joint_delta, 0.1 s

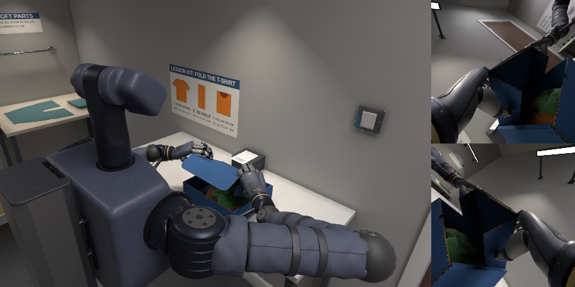R joints 83 51 -114 121 -70 -34 130, 509 -22 968, 62 59 -52, 17 55 82, 63, tips 15 8 125, 21 86 125, 4 86 125, -13 87 122, -27 88 110. L joints 10 57 -19 110 -32 30 79, 515 179 968, 56 -65 -51, -13 54 -83, 63, tips 14 -7 125, 21 -85 125, 4 -84 125, -13 -80 122, -28 -82 109. Torso joints 646. Base. Camera -213 -516 1549, 67 59 -44, 67 -75 1

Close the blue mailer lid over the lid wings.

R480496500490461481500498t502502500i500500500m501500500r500499500l500503499 L478472521489498520454498t501498500i500501500m500500500r500500500l500500500 B500500500
